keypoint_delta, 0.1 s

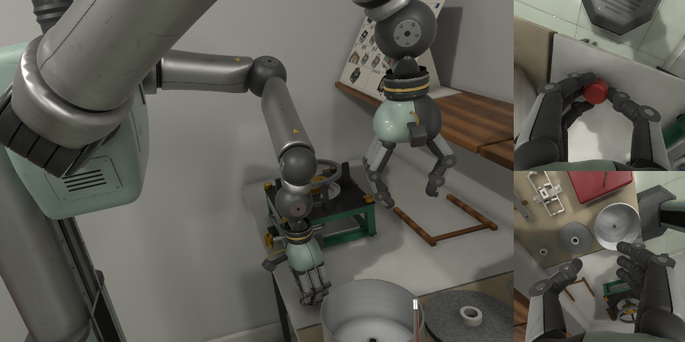R 183 305 567, -1 100 0, -100 -1 9, 51, tips 0 -35 145, 23 33 146, 0 34 147, -23 33 147. L 11 627 752, 0 100 0, -43 0 90, 29, tips 0 18 143, 23 -14 144, 0 -28 147, -23 -13 144. Base. Camera 1448, -7 38 92, 99 17 0

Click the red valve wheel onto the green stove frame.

R500500500504500500495500501t500500500i500500501m500500500r500500499 L500500500507501487494501514t500488495i500504499m500521494r500501500 B500500500
